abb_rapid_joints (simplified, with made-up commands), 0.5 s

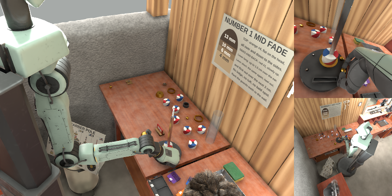R joints 50 -7 106 5 -60 12, 413 -325 772, 18 10 -98, 51 -86 1, 5, tips 23 38 129, 25 69 130, 8 54 76, -13 52 67. Torso joints 672. Base. Camera -323 -575 1836, 68 37 -64, 51 -86 5
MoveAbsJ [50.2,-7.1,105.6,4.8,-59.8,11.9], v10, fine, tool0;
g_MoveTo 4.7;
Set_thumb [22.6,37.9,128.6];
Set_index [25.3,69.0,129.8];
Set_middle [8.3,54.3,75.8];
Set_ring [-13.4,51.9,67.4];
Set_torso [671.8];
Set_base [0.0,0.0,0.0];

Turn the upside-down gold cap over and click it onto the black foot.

MoveAbsJ [50.2,-6.8,103.9,4.9,-58.3,11.7], v20, fine, tool0;
g_MoveTo 0.0;
Set_thumb [23.5,46.5,125.6];
Set_index [26.5,60.4,125.4];
Set_middle [8.3,54.2,76.3];
Set_ring [-13.4,51.8,67.9];
Set_base [0.1,0.0,0.0];
